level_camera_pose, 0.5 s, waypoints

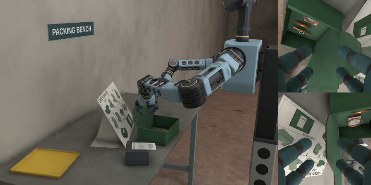R 131 503 1903, -45 67 -59, 78 -2 -62, 35, tips 19 -26 131, 19 26 131, -19 25 131, -19 -25 131. L 47 496 1524, 4 76 65, -99 12 -8, 35, tips 19 25 131, 19 -26 131, -19 -25 131, -19 26 131. Base. Camera 1493, 0 26 97, 100 -2 0
R533626726455567441578498438035t500500500i500500500m500500500r500500500 L512624631504576565401512492035t500500500i500500500m500500500r500500500 B500500500

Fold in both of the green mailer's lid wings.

R533626726456568441579498439035t500500499m500500499 L493625634512567573401502514035
